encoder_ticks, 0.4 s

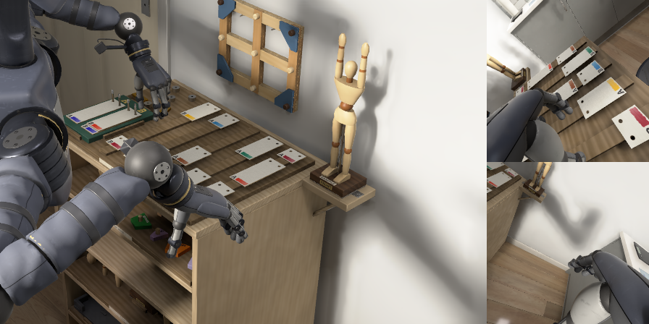R joints 108 108 -83 137 -83 74 -168, 341 -359 257, 0 0 -100, 94 34 0, 96, tips 15 -12 123, 21 106 124, 4 106 125, -13 107 122, -28 104 102. L joints 67 103 -84 114 123 -53 -66, 351 416 101, -1 0 -100, -50 87 0, 59, tips 15 -10 125, 24 -84 126, 6 -84 125, -10 -40 66, -22 -38 59. Torso joints 643. Base. Camera 126 -1453 1109, 21 82 -53, 97 -23 4
3275,3275,1103,3611,1103,2886,131,96,15,-12,123,21,106,124,4,106,125,-13,107,122,-28,104,102,2813,3225,1091,3343,3449,1448,1299,59,15,-10,125,24,-84,126,6,-84,125,-10,-40,66,-22,-38,59,643,0,0,2048

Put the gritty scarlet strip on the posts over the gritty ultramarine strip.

3275,3275,1102,3611,1103,2886,130,96,15,-12,123,21,106,124,4,106,125,-13,107,122,-28,104,102,2805,3048,1146,3327,3314,1476,1509,59,15,-10,125,24,-84,126,6,-83,125,-10,-41,66,-21,-38,59,643,0,0,2048
